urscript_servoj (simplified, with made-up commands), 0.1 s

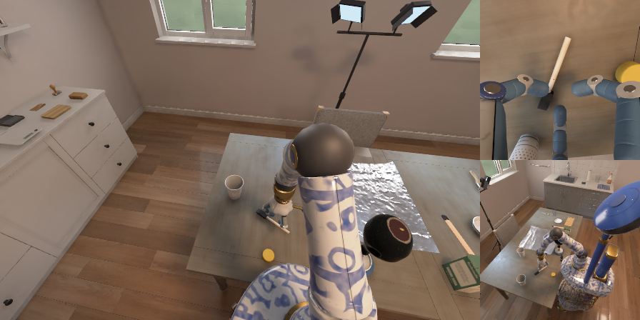R joints -30 38 -10 120 9 23 -135, 422 128 86, 0 -5 -100, -85 53 -2, 33, tips 0 -24 133, 21 12 133, -21 12 133. Torso joints 580. Base. Head 17 47. Camera 16 174 844, 65 20 -73, 29 -96 0
servoj([-0.5225, 0.6694, -0.1783, 2.1004, 0.1646, 0.4072, -2.3575])
rq_move(196)
set_thumb([0.000, -0.024, 0.133])
set_index([0.021, 0.012, 0.133])
set_middle([-0.021, 0.012, 0.133])
set_torso([0.580])
set_base([0.000, 0.000, 0.0000])
set_head([0.2963, 0.8210])

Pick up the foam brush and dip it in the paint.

servoj([-0.3628, 0.7438, -0.0675, 2.1269, 0.1329, 0.2795, -2.5309])
rq_move(195)
set_thumb([0.000, -0.025, 0.132])
set_index([0.021, 0.012, 0.132])
set_middle([-0.022, 0.012, 0.132])
